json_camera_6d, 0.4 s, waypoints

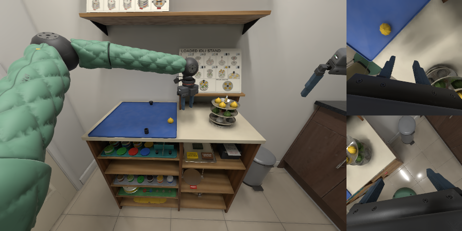R 468 -59 337, 16 67 72, 88 23 -41, 110. L 79 -51 661, 1 87 49, 85 -27 46, 46. Base. Camera 398, 0 -87 -49
{"right": {"position": [0.468, -0.059, 0.337], "rotation": [0.446, -0.704, 0.553, 0.880, 0.232, -0.414], "gripper": 0.110}, "left": {"position": [0.079, -0.051, 0.661], "rotation": [-0.531, -0.416, 0.738, 0.847, -0.269, 0.458], "gripper": 0.046}, "base": [0.000, 0.000, 0.000]}

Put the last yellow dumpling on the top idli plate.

{"right": {"position": [0.468, -0.059, 0.337], "rotation": [0.446, -0.704, 0.553, 0.880, 0.231, -0.415], "gripper": 0.110}, "left": {"position": [0.008, -0.030, 0.679], "rotation": [-0.839, -0.265, 0.475, 0.544, -0.419, 0.727], "gripper": 0.046}, "base": [0.000, 0.000, 0.000]}
